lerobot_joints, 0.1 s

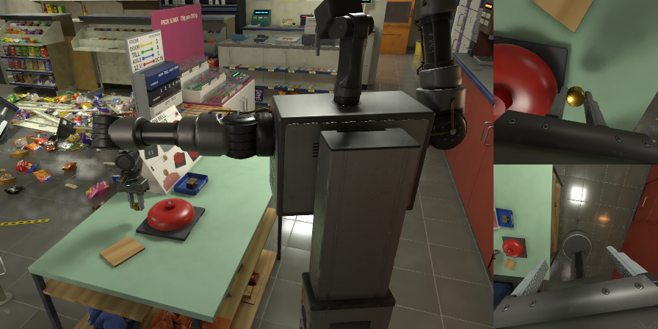R joints 167 -4 -147 87 -24 80 -171, 450 -77 1393, 0 0 -100, 0 -100 0, 110. L joints 85 78 -112 79 -62 4 69, 385 661 849, 0 0 -100, 39 92 0, 31. Torso joints 776. Base. Camera -776 280 1623, 88 -4 -47, -5 -100 -2
{"right_j1.pos": 167.0, "right_j2.pos": -3.6, "right_j3.pos": -146.5, "right_j4.pos": 86.6, "right_j5.pos": -24.4, "right_j6.pos": 79.7, "right_j7.pos": -170.6, "right_grip.pos": 100, "left_j1.pos": 84.6, "left_j2.pos": 77.8, "left_j3.pos": -112.4, "left_j4.pos": 78.8, "left_j5.pos": -62.4, "left_j6.pos": 3.9, "left_j7.pos": 69.1, "left_grip.pos": 28, "t1.pos": 776.1, "forward.pos": 0.0, "left.pos": 0.0, "turn_left.pos": 0.0}

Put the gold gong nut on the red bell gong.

{"right_j1.pos": 167.0, "right_j2.pos": -3.6, "right_j3.pos": -146.6, "right_j4.pos": 86.6, "right_j5.pos": -24.3, "right_j6.pos": 79.7, "right_j7.pos": -170.6, "right_grip.pos": 100, "left_j1.pos": 87.6, "left_j2.pos": 80.8, "left_j3.pos": -107.2, "left_j4.pos": 92.6, "left_j5.pos": -70.4, "left_j6.pos": -1.1, "left_j7.pos": 97.2, "left_grip.pos": 18, "t1.pos": 776.1, "forward.pos": 0.0, "left.pos": 0.0, "turn_left.pos": 0.0}
